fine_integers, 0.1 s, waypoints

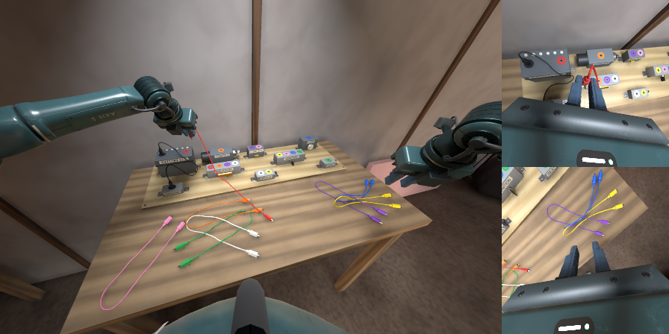R 436 -384 214, 41 -11 -91, -26 -97 0, 26. L 660 218 243, 63 -5 -78, -8 -100 0, 13. Base. Head 0 38. Camera 116 0 512, 79 0 -62, 0 -100 0
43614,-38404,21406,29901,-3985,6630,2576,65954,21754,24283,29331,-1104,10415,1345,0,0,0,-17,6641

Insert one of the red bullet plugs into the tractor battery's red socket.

43619,-38369,21435,29904,-3986,6629,2576,68673,23135,23898,29350,-890,10557,48,-25,18,4,99,6598
